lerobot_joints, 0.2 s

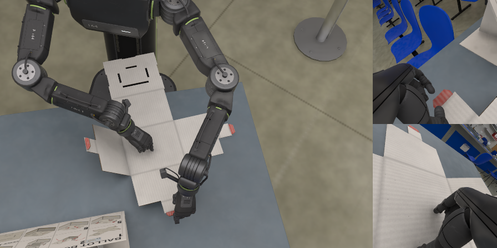R joints 71 5 -92 85 66 -49 9, 445 174 14, 0 0 -100, 26 97 0, 41, tips 12 2 105, 13 75 107, 5 37 57, -8 35 50, -18 34 46. L joints 83 44 -84 58 81 -59 33, 675 325 97, -13 -24 -96, -96 -21 18, 14, tips 14 -21 91, 14 -57 91, 5 -36 62, -8 -34 56, -18 -33 50. Torso joints 665. Base. Camera 1067 343 1489, -44 -2 -90, -16 98 6
{"right_j1.pos": 71.3, "right_j2.pos": 4.5, "right_j3.pos": -92.0, "right_j4.pos": 85.1, "right_j5.pos": 66.2, "right_j6.pos": -48.5, "right_j7.pos": 9.1, "right_grip.pos": 51, "right_thumb_x.pos": 12.1, "right_thumb_y.pos": 2.4, "right_thumb_z.pos": 105.0, "right_index_x.pos": 12.6, "right_index_y.pos": 75.4, "right_index_z.pos": 107.3, "right_middle_x.pos": 5.3, "right_middle_y.pos": 37.3, "right_middle_z.pos": 56.8, "right_ring_x.pos": -8.3, "right_ring_y.pos": 35.1, "right_ring_z.pos": 50.4, "right_little_x.pos": -17.8, "right_little_y.pos": 33.9, "right_little_z.pos": 45.5, "left_j1.pos": 82.5, "left_j2.pos": 43.7, "left_j3.pos": -84.3, "left_j4.pos": 58.0, "left_j5.pos": 81.5, "left_j6.pos": -58.9, "left_j7.pos": 32.7, "left_grip.pos": 17, "left_thumb_x.pos": 14.2, "left_thumb_y.pos": -20.9, "left_thumb_z.pos": 90.7, "left_index_x.pos": 14.2, "left_index_y.pos": -57.5, "left_index_z.pos": 91.3, "left_middle_x.pos": 5.4, "left_middle_y.pos": -36.5, "left_middle_z.pos": 62.5, "left_ring_x.pos": -8.2, "left_ring_y.pos": -34.1, "left_ring_z.pos": 55.6, "left_little_x.pos": -17.8, "left_little_y.pos": -32.6, "left_little_z.pos": 50.4, "t1.pos": 665.3, "forward.pos": 0.0, "left.pos": 0.0, "turn_left.pos": 0.0}

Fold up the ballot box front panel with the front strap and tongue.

{"right_j1.pos": 70.1, "right_j2.pos": 4.7, "right_j3.pos": -92.7, "right_j4.pos": 84.3, "right_j5.pos": 65.5, "right_j6.pos": -47.4, "right_j7.pos": 8.5, "right_grip.pos": 49, "right_thumb_x.pos": 12.6, "right_thumb_y.pos": 2.8, "right_thumb_z.pos": 105.2, "right_index_x.pos": 13.1, "right_index_y.pos": 76.0, "right_index_z.pos": 106.2, "right_middle_x.pos": 5.3, "right_middle_y.pos": 37.1, "right_middle_z.pos": 56.2, "right_ring_x.pos": -8.3, "right_ring_y.pos": 35.4, "right_ring_z.pos": 49.8, "right_little_x.pos": -17.7, "right_little_y.pos": 33.8, "right_little_z.pos": 45.7, "left_j1.pos": 82.2, "left_j2.pos": 41.9, "left_j3.pos": -84.1, "left_j4.pos": 55.5, "left_j5.pos": 81.4, "left_j6.pos": -58.1, "left_j7.pos": 32.0, "left_grip.pos": 17, "left_thumb_x.pos": 14.2, "left_thumb_y.pos": -20.8, "left_thumb_z.pos": 90.7, "left_index_x.pos": 14.0, "left_index_y.pos": -56.7, "left_index_z.pos": 91.8, "left_middle_x.pos": 5.3, "left_middle_y.pos": -37.3, "left_middle_z.pos": 62.1, "left_ring_x.pos": -8.2, "left_ring_y.pos": -34.2, "left_ring_z.pos": 55.6, "left_little_x.pos": -17.6, "left_little_y.pos": -32.6, "left_little_z.pos": 50.6, "t1.pos": 664.3, "forward.pos": 0.0, "left.pos": -0.1, "turn_left.pos": 0.0}
